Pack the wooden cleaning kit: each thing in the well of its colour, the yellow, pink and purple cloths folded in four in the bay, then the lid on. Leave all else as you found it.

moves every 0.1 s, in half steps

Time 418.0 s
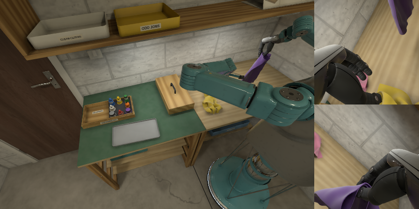C548 R652618450499600500473500596000t516538624i522550626m505549625e727601424 L597655431500600500467500406039t515480624i521426626m504426626e531589367

B501527500
B501531500
B500535500
B500538500
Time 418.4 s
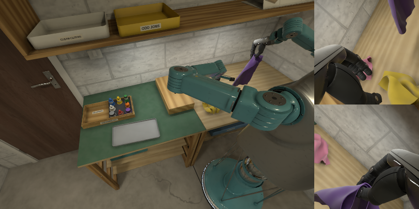C548 R638618446499600500473500596000t516538624i522550626m505549625e714601421 L583655427500600500467500406039t515480624i521426626m504426626e518589364

B501542500
B501545500
B500549500
B500552500
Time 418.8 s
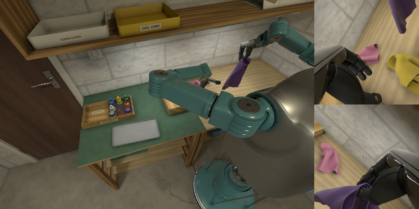C548 R618618440499600500473500596000t516538624i522550626m505549625e694601416 L562656421500600500467500406039t515480624i521426626m504426626e499589359

B501555500
B501558500
B501561500
B500563500
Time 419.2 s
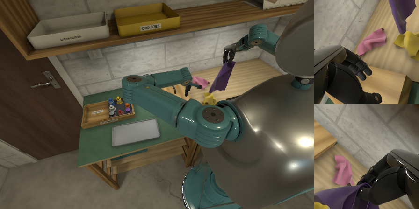C548 R592618433499600500473500596000t516538624i522550626m505549625e669601409 L537655414500600500467500406039t515480624i521426626m504426626e473589352

B500565500
B501567500
B501568500
B501570501
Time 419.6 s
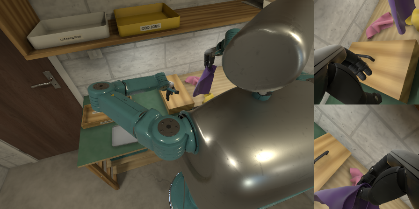C548 R563618425499600500473500596000t516538624i522550626m505549625e640601401 L507656406500600500467500406039t515480624i521426626m504426626e445589344

B501571501
B501572500
B501573500
B501573500
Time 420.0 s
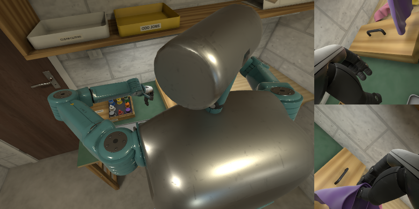C548 R531618417499600500473500596000t516538624i522550626m505549625e609601392 L476655398500600500467500406039t515480624i521426626m504426626e413589335

B501573500
B500573500
B500572500
B501571500
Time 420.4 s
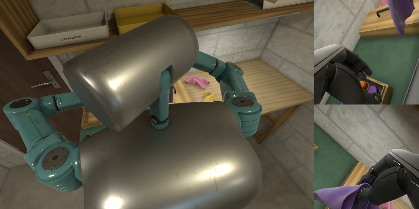C548 R500618408499600500473500596000t516538624i522550626m505549625e577601383 L444655389500600500467500406039t515480624i521426626m504426626e382589326

B501571500
B501570500
B501568500
B501566500
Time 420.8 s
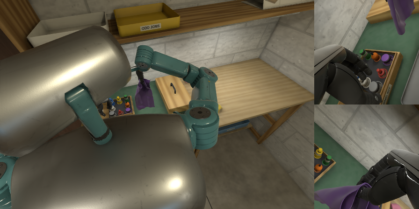C548 R470618399500600500473500596000t516538624i522550626m505549625e547601375 L414655380500600500467500406039t515480624i521426626m504426626e351589318

B501564500
B501562500
B500560500
B500558500
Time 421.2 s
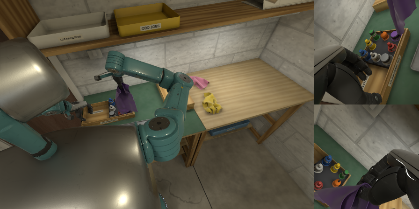C548 R443618392500600500473500596000t516538624i522550626m505549625e520601368 L387655373500600500467500406039t515480624i521426626m504426626e324589310

B501555500
B501551500
B501547500
B500544500
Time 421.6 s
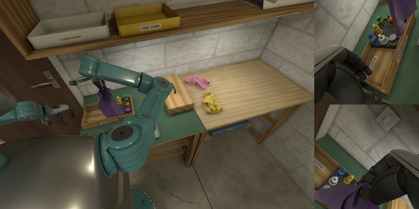C548 R421618386500600500473500596000t516538624i522550626m505549625e497601361 L366655367500600500467500406039t515480624i521426626m504426626e302589304

B500541500
B500538500
B501534500
B501529500
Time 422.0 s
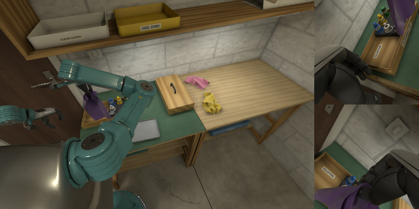C548 R405618382500600500473500596000t516538624i522550626m505549625e481601357 L350655363500600500467500406039t515480624i521426626m504426626e285589299

B500525500
B500521500
B500517500
B500513500
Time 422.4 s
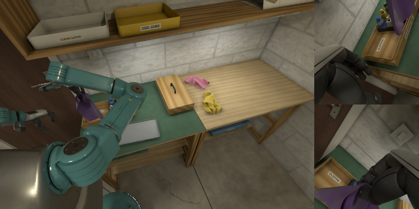C548 R397618379500600500473500596000t516538624i522550626m505549625e471601354 L341655360500600500467500406039t515480624i521426626m504426626e276589297

B500508500
B500504500
hold
hold
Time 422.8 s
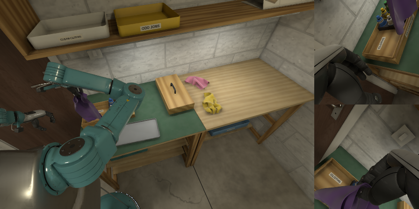C548 R396618379499600500473500596000t516538624i522550626m505549625e469601354 L340655360500600500467500406039t515480624i521426626m504426626e273589296

hold
hold
hold
hold
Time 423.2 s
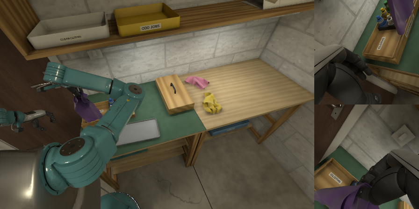C548 R396618379499600500473500596000t516538624i522550626m505549625e469601354 L340655360500600500467500406039t515480624i521426626m504426626e274589296

hold
hold
hold
hold
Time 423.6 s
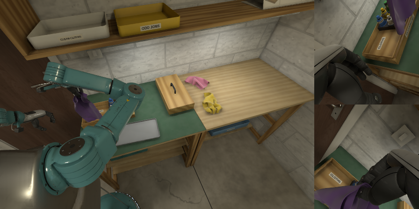C548 R396618379499600500473500596000t516538624i522550626m505549625e469601354 L340655360500600500467500406039t515480624i521426626m504426626e274589296

hold
R499500502
R498502506502500501500e504490501
R495504511e508486502
R493504517504498501500e504486501
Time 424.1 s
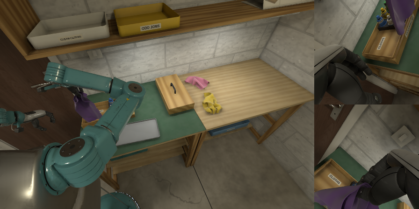C548 R395619381499600501473499596000t516538624i522550626m505549625e470599354 L340655360500600500467500406039t515480624i521426626m504426626e273589296

R492506523506498502500
R489508526508498502500
R487512534508498502500
R483512539509498505500
